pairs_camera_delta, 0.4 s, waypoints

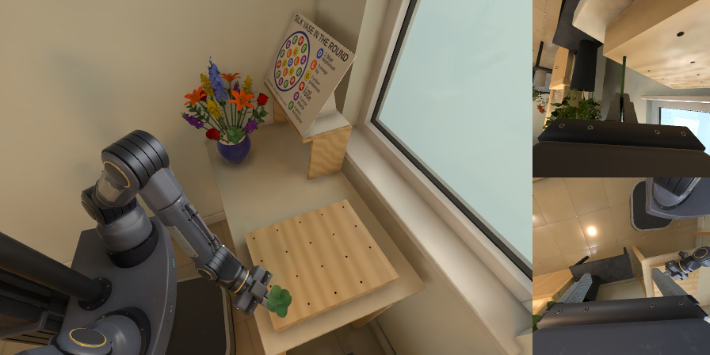R -133 344 244, 5 63 78, -20 -75 63, 110. L 40 348 653, 79 61 9, 48 -70 54, 5. Base. Camera 806, -6 -63 -77

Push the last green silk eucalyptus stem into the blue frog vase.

R: position x=+1 y=+0 z=+0 | L: position x=-8 y=-39 z=+2 rotation rx=-0.8 ry=+0.7 rz=-1.1 grip=-5 | base forward=+0 left=+0 turn_left=+0.0
